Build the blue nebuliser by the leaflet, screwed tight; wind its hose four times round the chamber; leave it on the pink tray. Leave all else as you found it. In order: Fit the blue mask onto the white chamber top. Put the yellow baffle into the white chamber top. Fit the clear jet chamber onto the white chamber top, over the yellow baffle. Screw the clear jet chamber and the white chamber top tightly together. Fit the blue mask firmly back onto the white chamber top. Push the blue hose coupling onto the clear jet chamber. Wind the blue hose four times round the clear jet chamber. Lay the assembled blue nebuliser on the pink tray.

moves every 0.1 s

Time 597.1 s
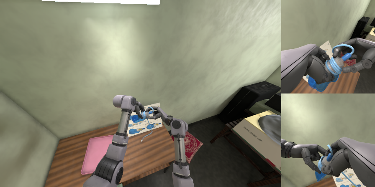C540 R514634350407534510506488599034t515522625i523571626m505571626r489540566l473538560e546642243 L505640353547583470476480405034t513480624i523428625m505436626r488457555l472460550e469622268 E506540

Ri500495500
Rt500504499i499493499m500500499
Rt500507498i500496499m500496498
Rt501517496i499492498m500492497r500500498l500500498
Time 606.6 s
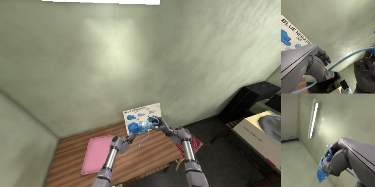C540 R518634330409470471487454588028t514524625i522566625m505568626r488543556l472540551e562638247 L511672344598485509510505401026t515474625i522432625m505433625r489460566l473462559e450650243 E506540

hold
hold
hold
L501500500t500497500i500501500m500502500
L502500500t500494500i500504500m500505500
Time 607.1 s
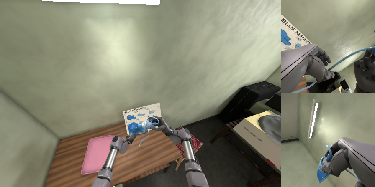C540 R518634330409470471487454588028t514524625i522566625m505568626r488543556l472540551e562638247 L511672344599485509510505401026t515473625i522433625m505433625r489460566l473462560e450650243 E506540

Lt500494500
Lt500495500i500504500m500505500
Lt500495500i500504500m500505500
Lt500495500i500504500m500505500
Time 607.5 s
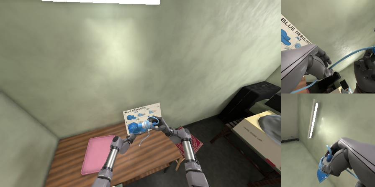C540 R518634330409470471487454588028t514524625i522566625m505568626r488543556l472540551e562638247 L511672344599485509510505401013t515466625i522438625m505440625r489460566l473462560e451650243 E506540

Lt500495500i500504500m500505500
Lt500495500i500504500m500505500
Lt500495500i500504500m500505500
Lt500494499i500505500m500506499
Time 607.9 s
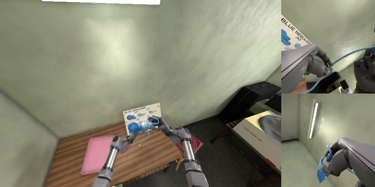C540 R518634330409470471487454588028t514524625i522566625m505568626r488543556l472540551e562638247 L511672344599485509510505401004t515462625i521442625m505445626r489460566l473462560e451650243 E506540

Lt500492499i500505500m500507499
Lt500495499i499506500m500507499
Lt500496499i499507499m500507499
Li499508498m500503498
